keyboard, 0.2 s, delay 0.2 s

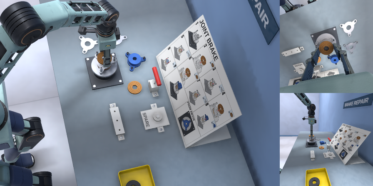R -2 1437 842, 1 100 1, -23 -1 97, 57. Base. Camera 2384, 8 90 43, 100 -9 0

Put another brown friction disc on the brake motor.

> f6 x11
